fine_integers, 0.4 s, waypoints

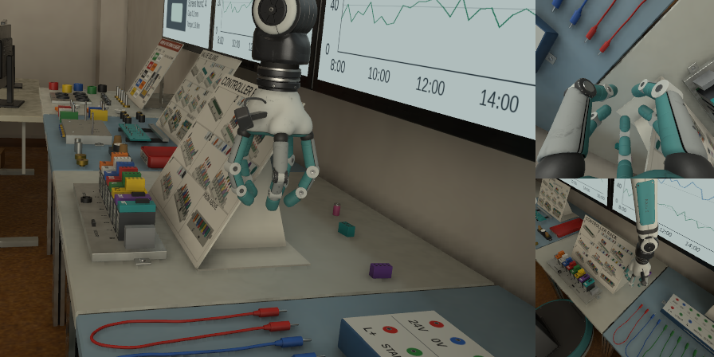R 419 -359 923, 0 0 -100, 12 99 0, 46, tips 0 -31 146, 29 -9 146, 18 25 146, -18 25 147, -29 -9 146. Base. Camera 124 -1185 1160, 32 92 -24, 95 -31 9
41883,-35878,92316,1886,31329,-15,4586,0,-3095,14640,2895,-930,14630,1807,2500,14637,-1796,2525,14664,-2891,-946,14637,0,0,0

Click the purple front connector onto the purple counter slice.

56140,-34985,87691,1138,30898,-468,4548,0,-3053,14639,2863,-923,14626,1778,2448,14629,-1798,2490,14660,-2903,-940,14632,-1,-2,1
